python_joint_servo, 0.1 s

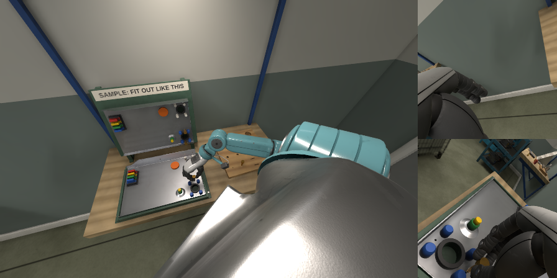R joints -7 50 -12 117 67 -57 -36, 336 -257 65, 2 3 -100, 54 84 3, 7, tips 15 34 124, 24 54 125, 6 58 125. L joints 11 65 -5 144 49 -88 49, 362 302 255, 0 0 -100, -100 0 0, 96, tips 15 12 123, 21 -106 124, 4 -106 125. Torso joints 436. Base. Head -50 46. Camera 84 -61 634, 45 -53 -72, -76 -65 0
right.servo_j([-0.118, 0.872, -0.204, 2.036, 1.165, -1.001, -0.635])
right.gripper.move(0.007)
right.move_thumb(0.015, 0.034, 0.124)
right.move_index(0.024, 0.054, 0.125)
right.move_middle(0.006, 0.058, 0.125)
left.servo_j([0.186, 1.140, -0.089, 2.512, 0.849, -1.541, 0.858])
left.gripper.move(0.096)
left.move_thumb(0.015, 0.012, 0.123)
left.move_index(0.021, -0.106, 0.124)
left.move_middle(0.004, -0.106, 0.125)
torso.move(0.436)
base.move(0.000, 0.000, 0.000)
head.move(-0.869, 0.804)

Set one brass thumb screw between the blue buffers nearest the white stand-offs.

right.servo_j([-0.121, 0.865, -0.210, 2.020, 1.163, -0.991, -0.649])
right.gripper.move(0.000)
right.move_thumb(0.016, 0.049, 0.119)
right.move_index(0.022, 0.047, 0.122)
right.move_middle(0.005, 0.049, 0.121)
